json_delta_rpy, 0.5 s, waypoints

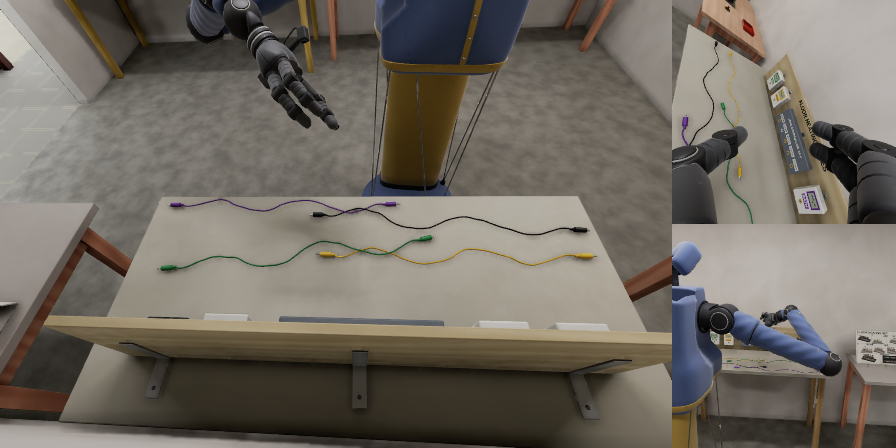R 626 -294 1192, 62 67 -40, 69 -23 69, 83, tips 0 -60 177, 15 46 176, -15 46 176. Camera 1126 -165 1570, -55 -13 -83, -14 99 -6

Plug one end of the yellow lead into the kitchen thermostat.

{"arm": {"position": {"x": 6.4, "y": 72.9, "z": -30.9}, "rotation": {"roll": -12.5, "pitch": -9.1, "yaw": 8.5}, "grip": 0.28, "thumb": {"thumb_x": 0.0, "thumb_y": 21.2, "thumb_z": -14.0}, "index": {"index_x": 0.0, "index_y": -22.4, "index_z": -15.8}, "middle": {"middle_x": 0.0, "middle_y": -22.4, "middle_z": -15.8}}}
